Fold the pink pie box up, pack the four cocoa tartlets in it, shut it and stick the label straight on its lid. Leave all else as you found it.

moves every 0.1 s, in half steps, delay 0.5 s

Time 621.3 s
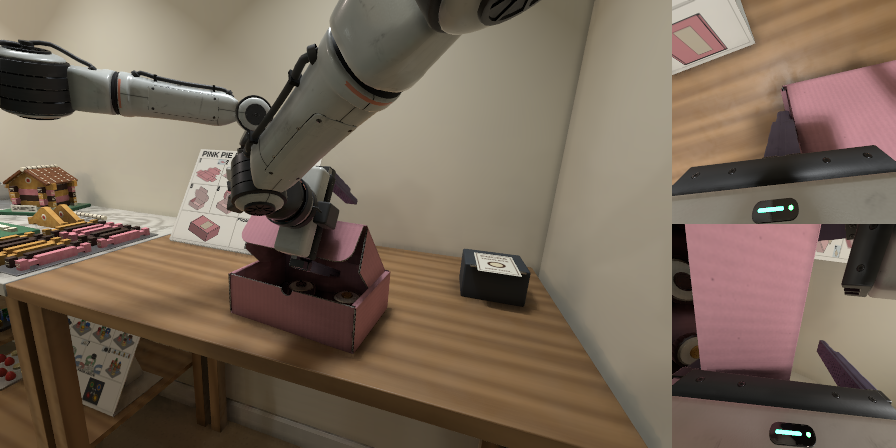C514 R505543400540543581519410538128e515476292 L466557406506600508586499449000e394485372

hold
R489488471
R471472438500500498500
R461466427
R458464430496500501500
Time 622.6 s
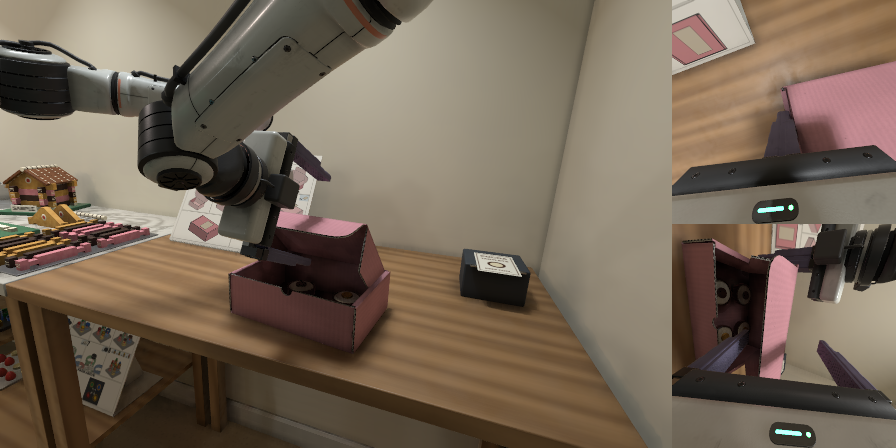C514 R491530377540542581519409538128e518467284 L466557406506600508586499449000e394485372

R503454506
R506462511498500500460
R504480510500500500464
R506496511
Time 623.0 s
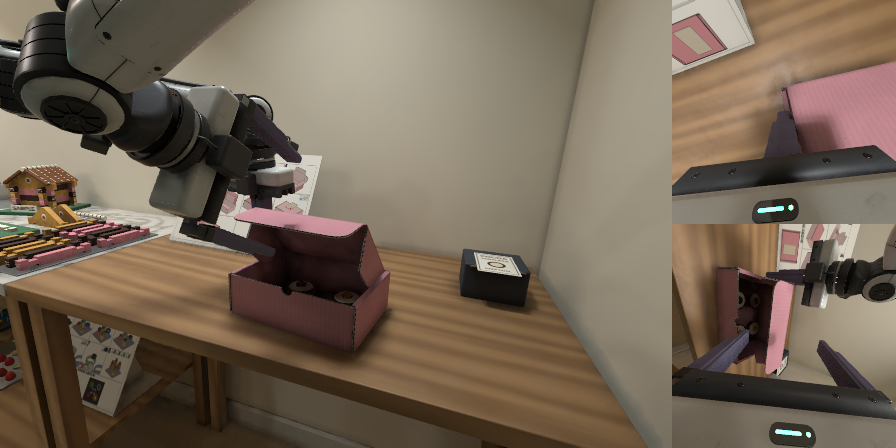C514 R480520363539547579521412542128e516458280 L466557406506600508586499449000e394485372

R519510537e497504509
R530516560
R522512545
R509506517
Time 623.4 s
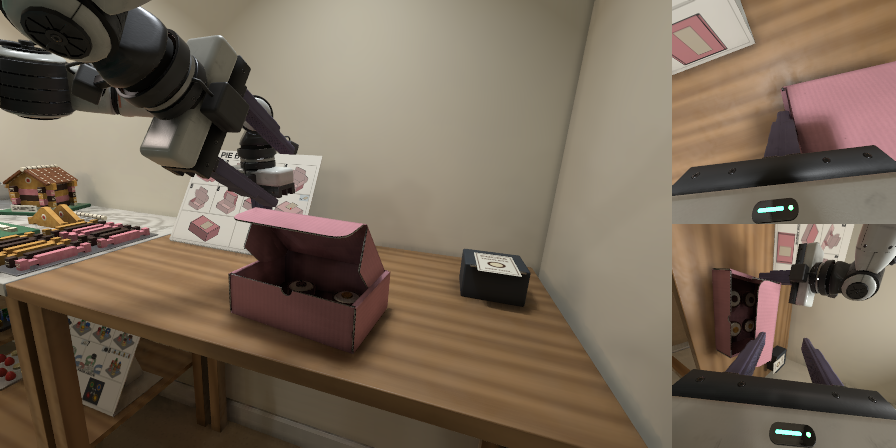C514 R480512364538550578522413545057e516454276 L466557406506600508586499449000e394485372

R503502504500500500500
hold
R500506502500500500506
R498532498
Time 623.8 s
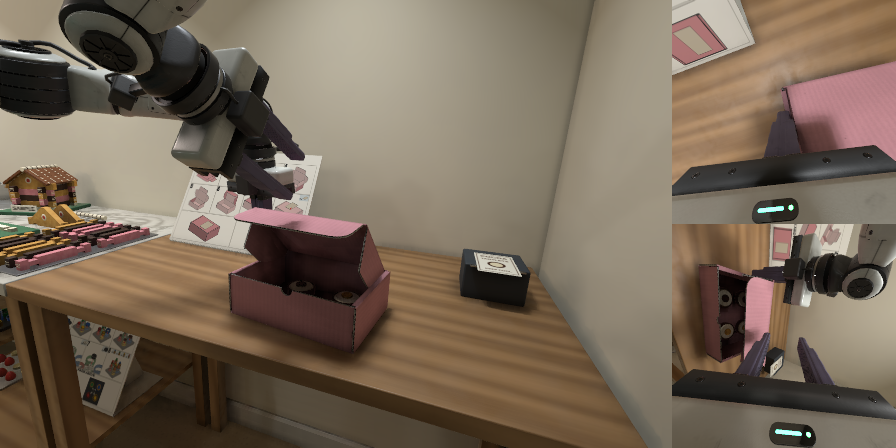C514 R484514372538550578522413545052e516455278 L466557406506600507586499449000e394485372

R497560496498500500500
R502560500494500503500
R503546508489500506500
R507540515485500507500
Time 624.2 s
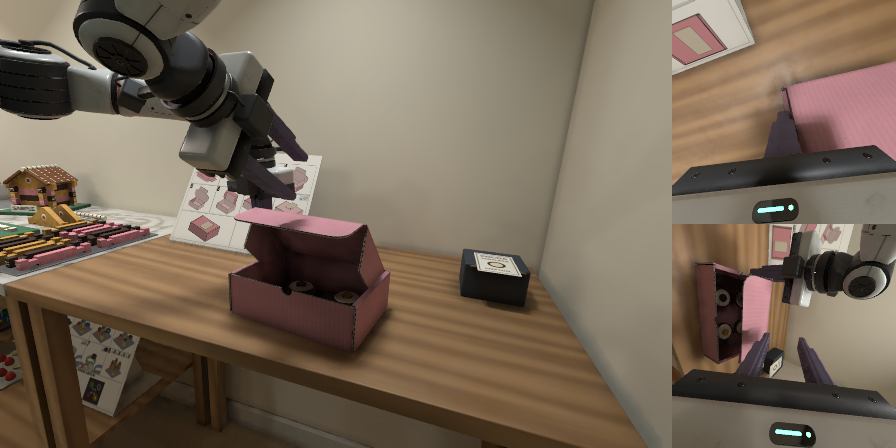C514 R485514373538550578522413545052e516456278 L466557406506600508586499449000e394485372

R509538519485500507500e497504509
R509540519483500509500e495504509
R509540519483500509496e496508511
R512534520487500506500
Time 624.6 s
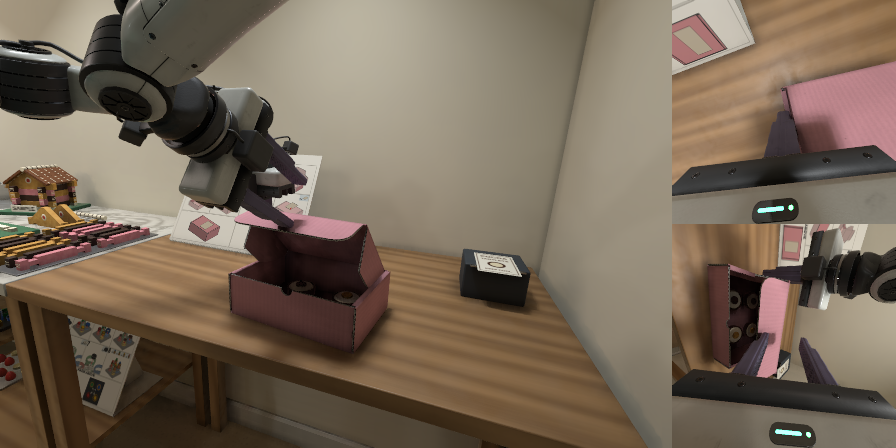C514 R484524372537553576523415547058e517461281 L466557406506600508586499449000e394485372

R512526522490500504490
R506526511500500500500
R502526500511500494500
R499526494519500491500
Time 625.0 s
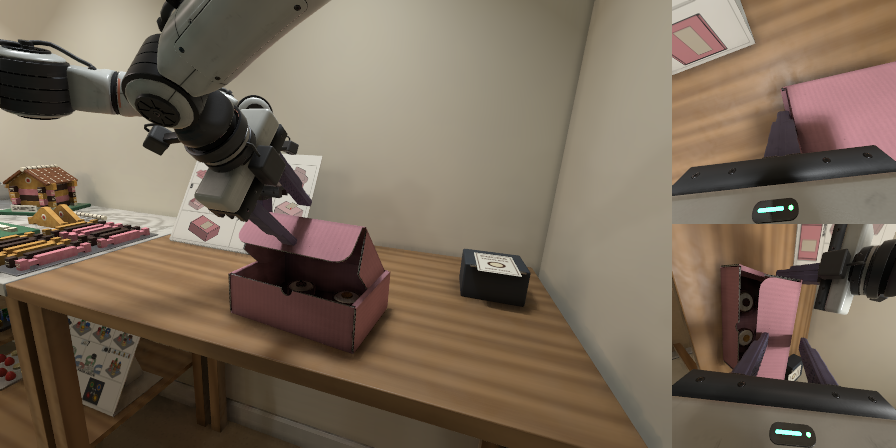C514 R486532375534564569528423557058e516462283 L466557406506600508586499449000e394485372

R499528492521500490500
R499528492521500490500
R497526494519502491497
R500518498513502494500
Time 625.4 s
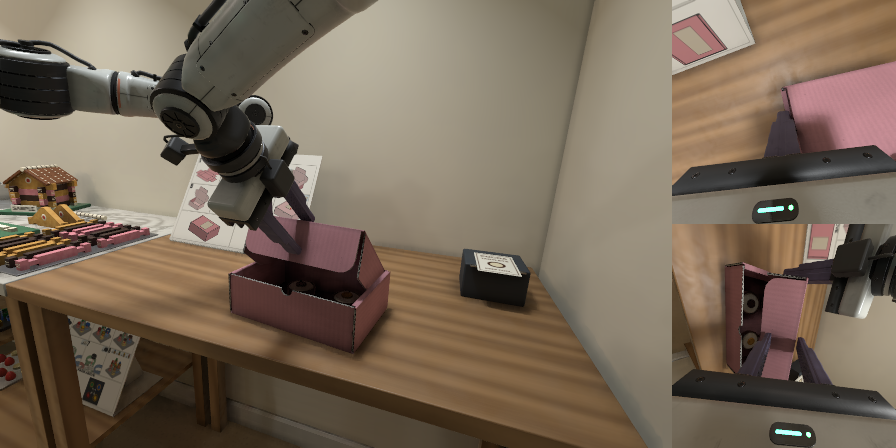C514 R487538377533565568529424559048e516466286 L466557406506600508586499449000e394485372

R500508502
hold
hold
hold
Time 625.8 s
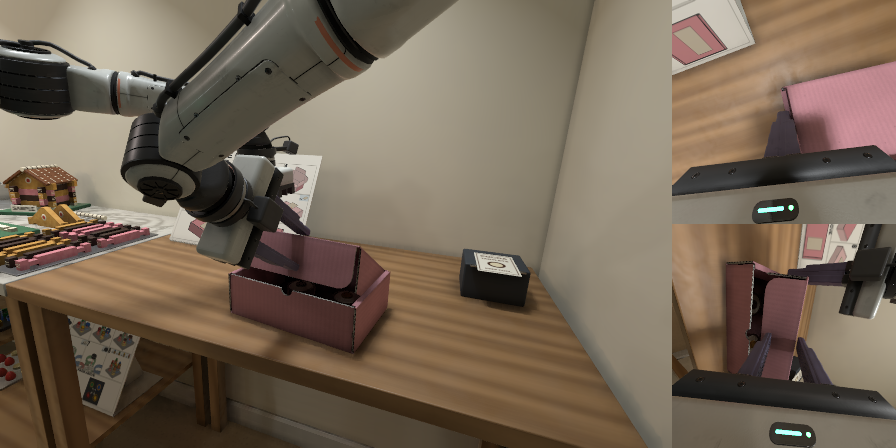C514 R486543375537554576524416548048e517471288 L466557406506600508586499449000e394485372

hold
R500510502
R500520500500498500496e497504505
R498522498e495508507
R497518496502500500489
R497518494
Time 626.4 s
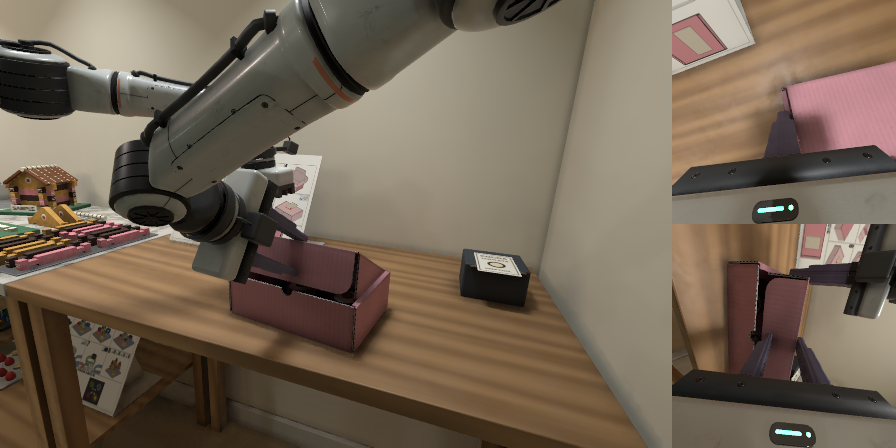C514 R485545374538550577522414545045e517475290 L466557406506600508586499449000e394485372

R497518492498500500500
R499514496485500507500
R502512500472500513507
R502510500468500516500
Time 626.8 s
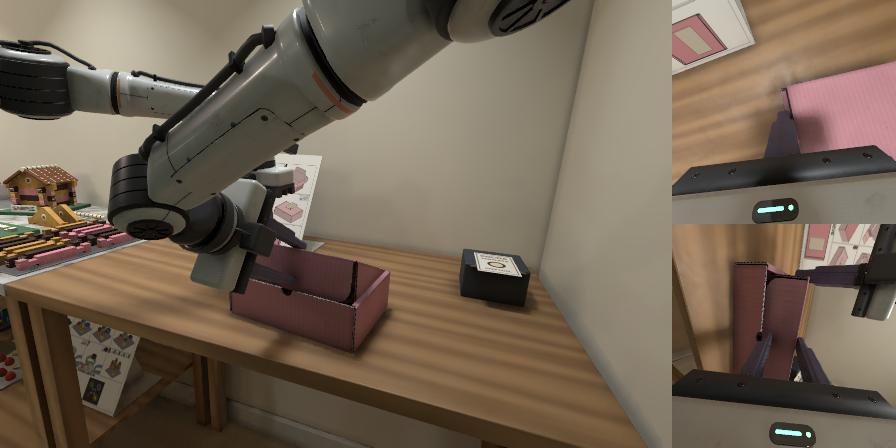C514 R485549373538550578522413545036e516477291 L466557406506600508586499449000e394485372

R499512496468500516516
R494512491468500516500e497472492
R494514489468500516518e493474497
R494518491470500515500
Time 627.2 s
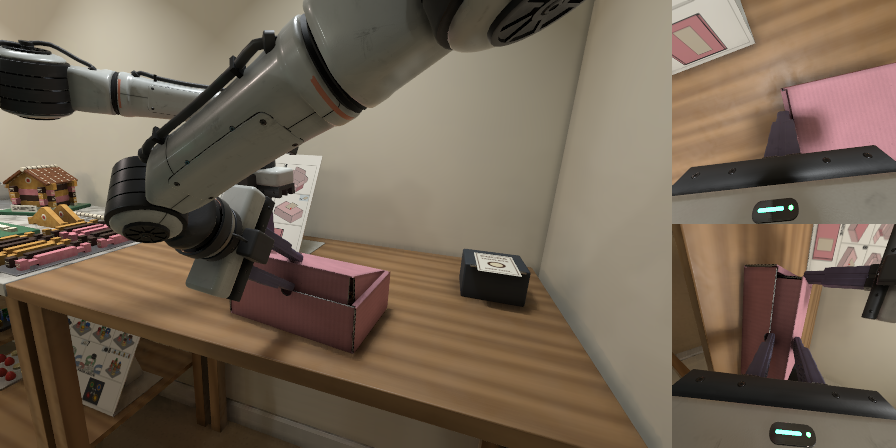C514 R484551372535560572526420554034e517475289 L466557406506600508586499449000e394485372

R495524493476500512500
R497530494485500509500
R498532498
R500530500
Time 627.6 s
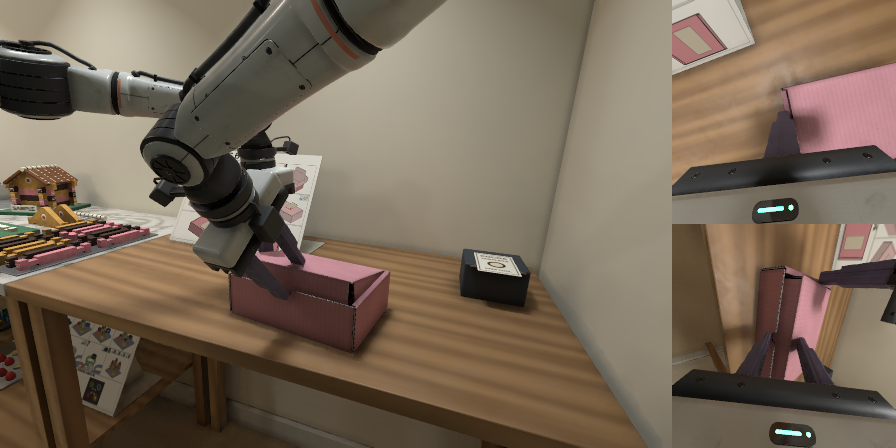C514 R483553370528577557534436569056e517470288 L466557406506600508586499449000e394485372

R500522502
R500514502
hold
hold
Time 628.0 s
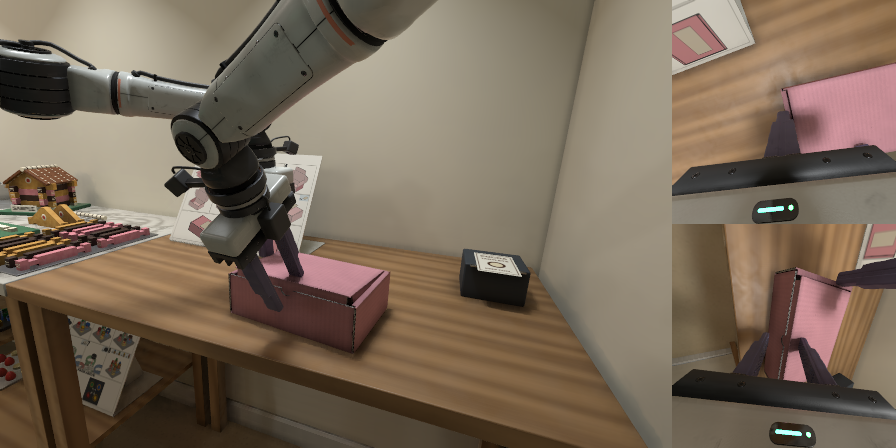C514 R482558368522587545538450578056e516469289 L466557406506600508586499449000e394485372

R500474502 L496494499
R506442501498500500500e499462482 L498464498500502502500e498472498
R541438501 L502454498509512494500
R573454500 L501466494516524487500
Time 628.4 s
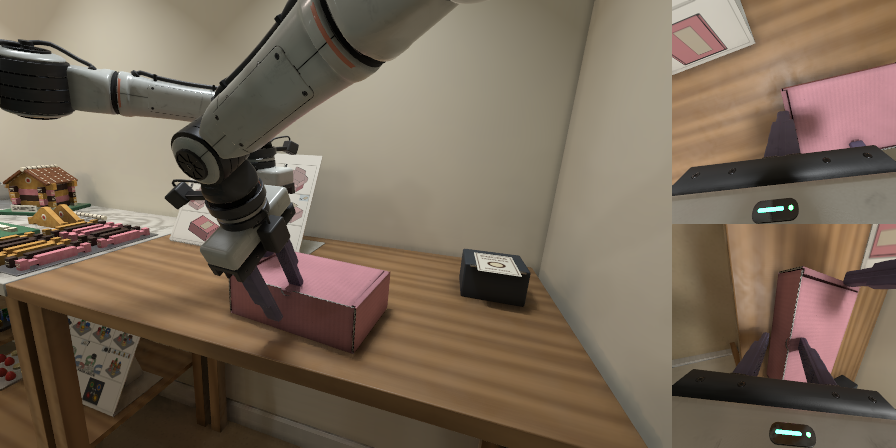C514 R482561368522586546538449577056e516472289 L466557406506600508586499449000e394485372

R592470503 L503480493518528485500
R596480504 L505482493515528483500
R598490502504500497500 L503480491515528483500
R598498504511500494496e523512454 L503480491517528483500
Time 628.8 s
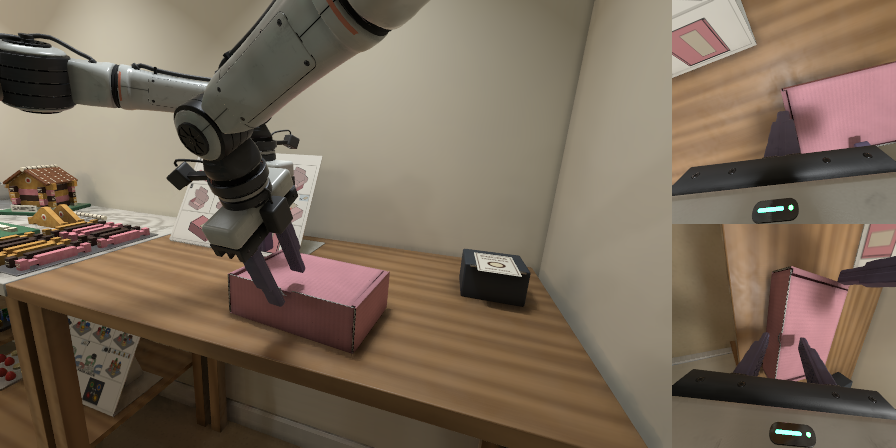C514 R486552368522587545538450578055e517467285 L466551406507599510584499446000e391480372

R596502506518500489500 L505482491516528485500
R595500510526500485486 L503484491514526485500e457488509
R594500516530500485500 L501490496509516490500
R591500523532500482489 L500498498504506497500
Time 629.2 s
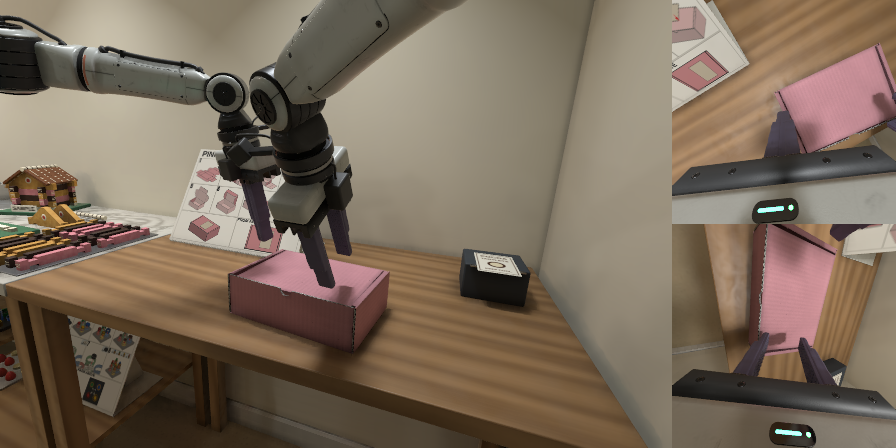C514 R504547369522586545538450578055e522467276 L467547405521596519572498430000e381476377

R590502529532500482500
R591500533532500484500
R591498535532500484500
R589498536532500482500 L500500500
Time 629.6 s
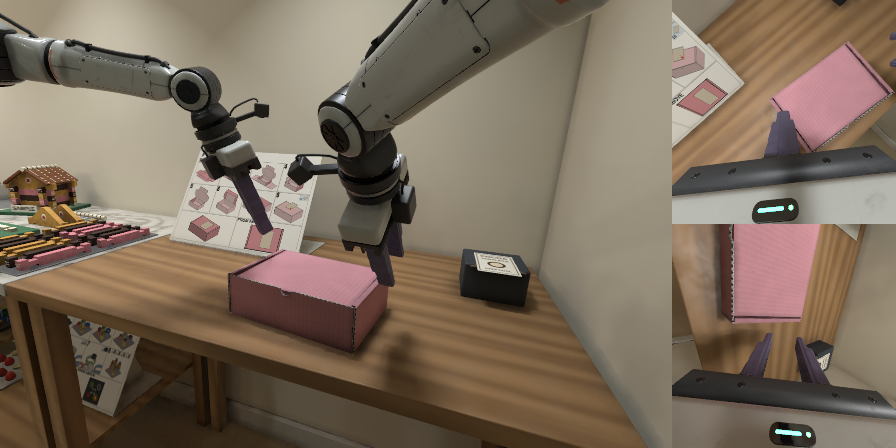C514 R526547370529576558533435569041e528471265 L467543403536590524557500418000e370473380

R589498534532500482500
R589498534532500484497
R585498532532500484500
R578498531530500485500
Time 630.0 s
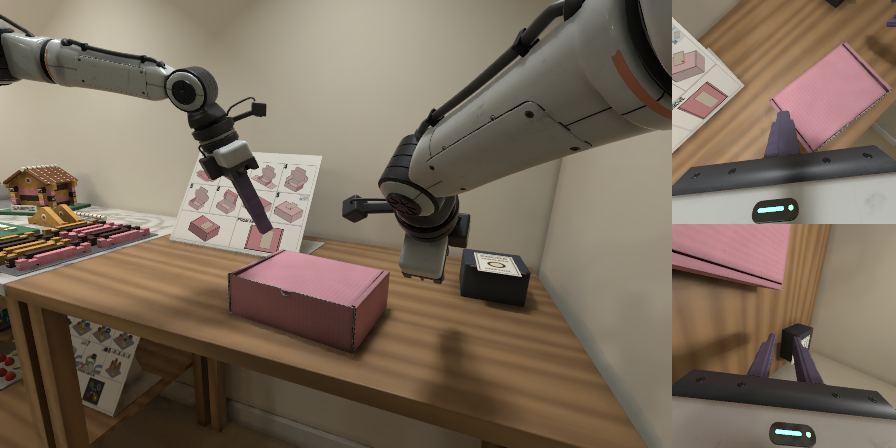C514 R546547377537557574524418551032e531481258 L467543403536590525555500417000e368473380

R554502517519502491500
R521504505508502497500e493528507
Re499504504
hold
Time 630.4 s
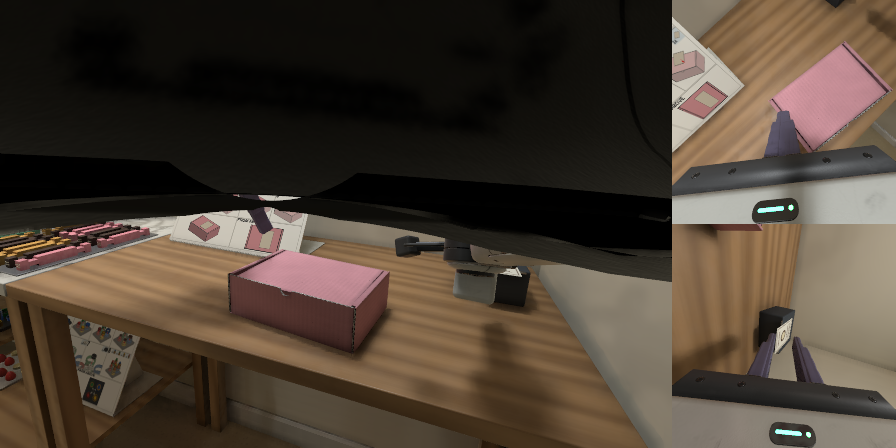C514 R566547385542533584512406531032e532496257 L467543403536590525555500417000e369473380

hold
hold
hold
hold
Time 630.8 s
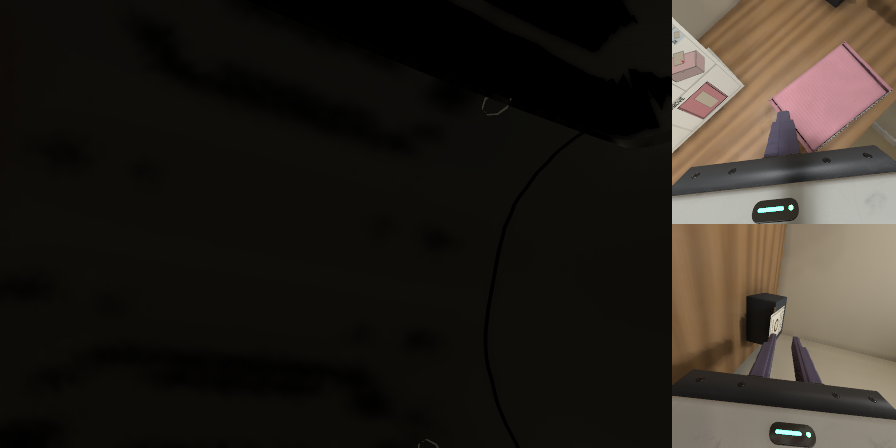C514 R575547388544521587506402520029e530509259 L467543403536590525556500417000e369473380

hold
hold
hold
R498498498
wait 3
R505524505506500499500
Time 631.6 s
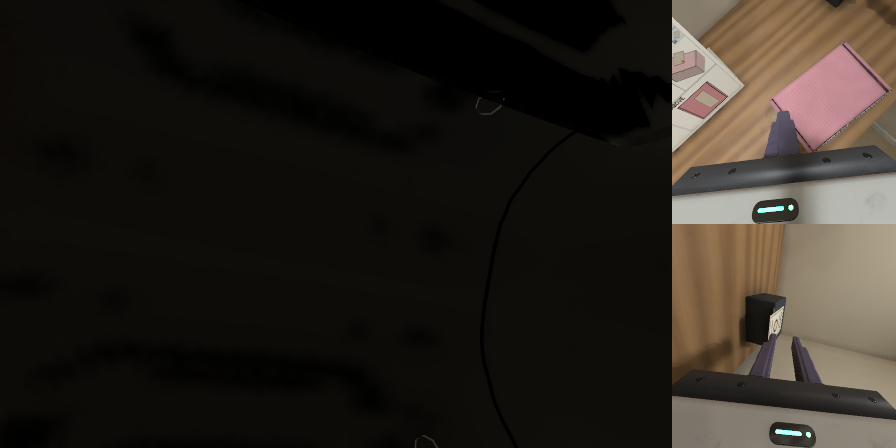C514 R575547388544521587507402520029e530509259 L467543403536590524556500417000e369473380

R512546512511500496500
R516548524510500496500
R518534533506500497500
R515518538
R512510534e472520547
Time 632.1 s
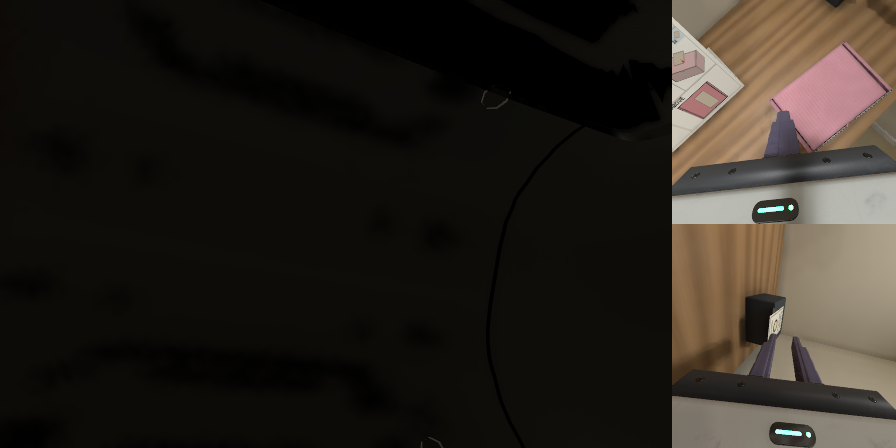C514 R575547388544521587507402520029e530509259 L467543403536590524556500417000e369473380

R508504521e485506531
R503500508500502500500e494502511
Re498500502
R498500500500500500471
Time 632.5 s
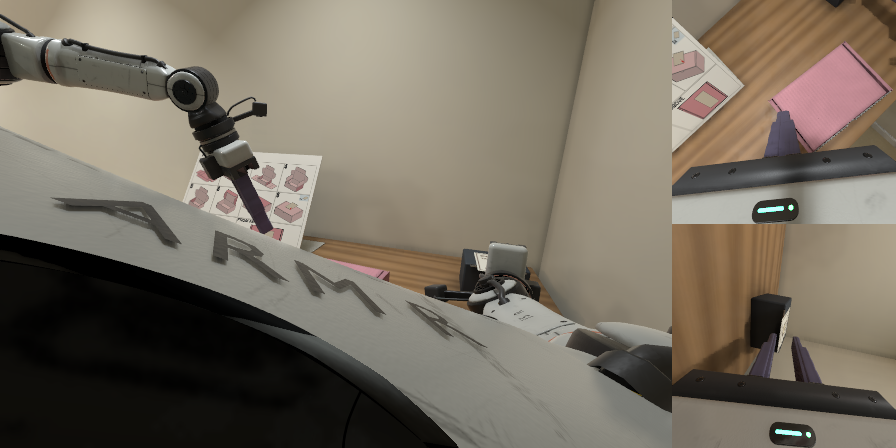C514 R578555393544514589504401514029e523525266 L467543403536590525556500417000e369473380

hold
hold
hold
hold
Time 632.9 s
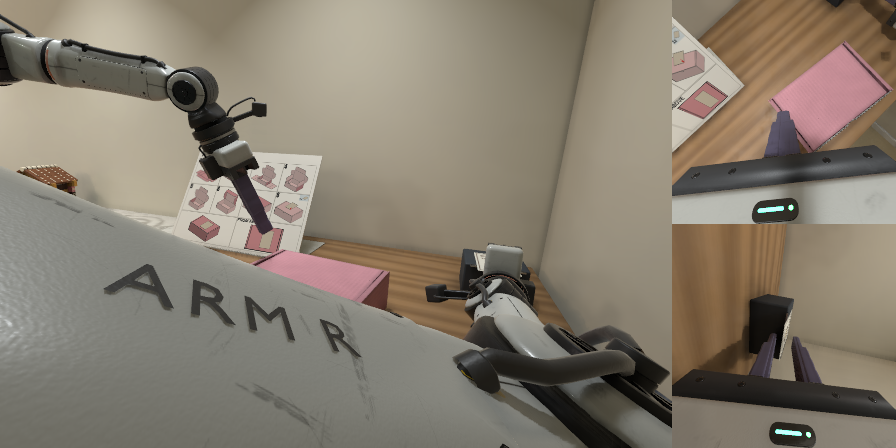C514 R580557398545514588504401514029e519528272 L467543403536590524556500417000e369473380

hold
hold
hold
R500500500
